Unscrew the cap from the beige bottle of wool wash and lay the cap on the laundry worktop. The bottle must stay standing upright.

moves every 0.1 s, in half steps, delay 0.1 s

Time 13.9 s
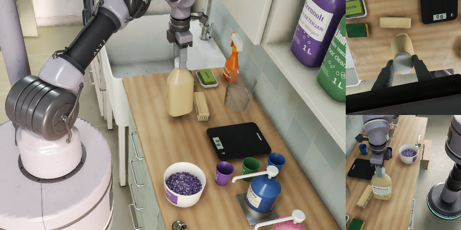C543 R520707538509600503534499406042e477610471

R500504500503546504500
R501506498502560505500
R501508498501576507500
R500508500503588508500
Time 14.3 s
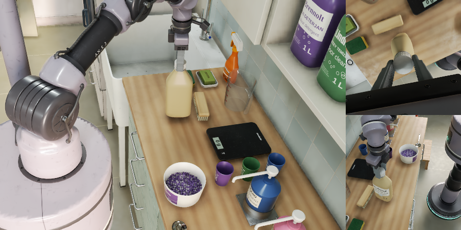C543 R520710538505600501494501400042e479613472

R500506500502594505500
R499504497500598504500
R499502497501596503500
R498500499502590501500
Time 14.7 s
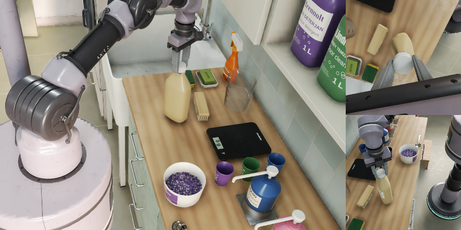C543 R520713538501600500428500430042e481618473

R498498499500580500500
R498498499499570502500
R498498499499552502500
R501498498500534500500
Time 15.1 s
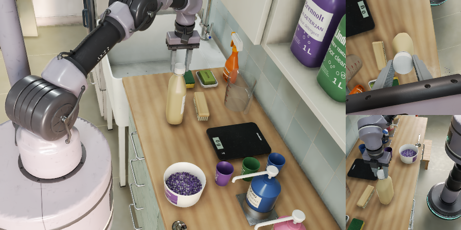C543 R520714538500600500402500482042e481620473

R499500497501518498500
R498502499
R498500499
hold
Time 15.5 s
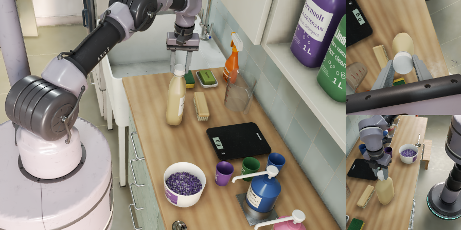C543 R520715538501600500400501493042e481620473

hold
hold
R498502499499492502500
R498504499499480502500
R498504499500462500500
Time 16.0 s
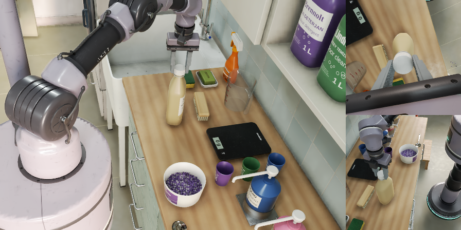C543 R520715538500600500400500491042e481621473

R498504499500444500500
R498504499499422502500
R500504500499408502500
R500504500500400500500
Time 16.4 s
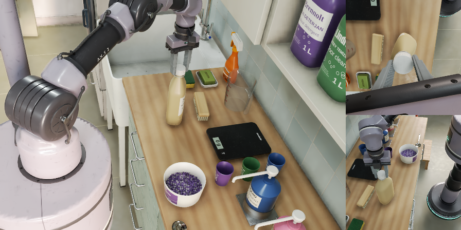C543 R520715537500600500413500450042e481621473

R499504502500396500500
R499504502500396500500
R500502500500402500500
R500498500500416500500
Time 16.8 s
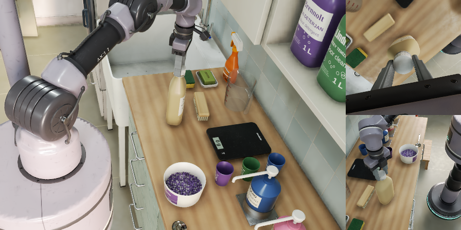C543 R520715537500600500483500402042e481621473

R501494503500432500500
R501486503501450498500
R500482500503466495500
R500472500502482490500
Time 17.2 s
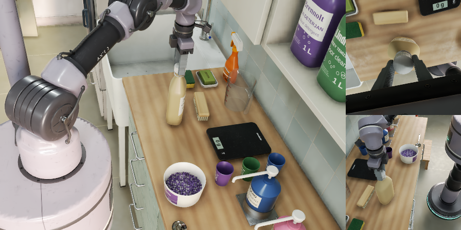C543 R520713537501600500530500404042e481620473

R500466500504496486500
R499472502502500490500
R500480500501500494500
R502498501
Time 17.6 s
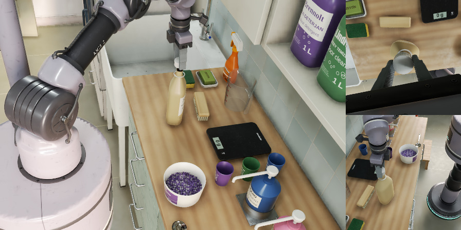C543 R520708538508600503534500406042e478611471

R500504500
R500502500500502500500
hold
hold
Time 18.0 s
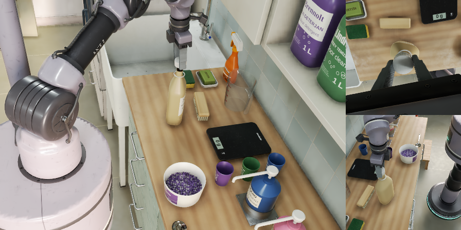C543 R520707538510599503534499406042e477610471

R500498482
R501496461
R503496433
R505498410
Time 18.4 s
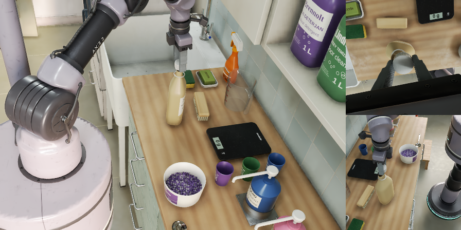C543 R520707534510599503534500406042e477606468

R504508398
R503522395
R503542402496500503500
R503562415496500505500
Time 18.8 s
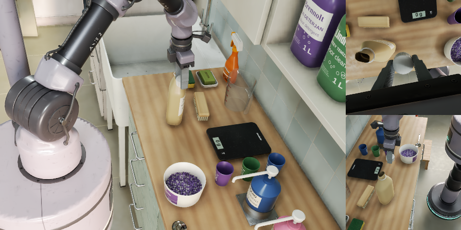C543 R522709512510599504534500406042e478593458

R503582433497500505500
R501594452497500505500
R499600469497500507500
R498604481498500508500
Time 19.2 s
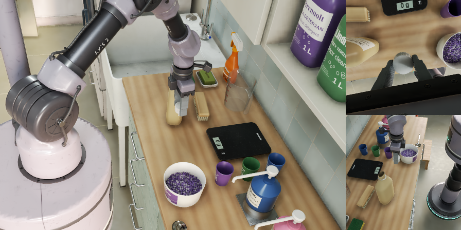C543 R522729496505600501534500406042e485597457

R500606491499500506500
R499606497500500504500
R498606499
R500602500
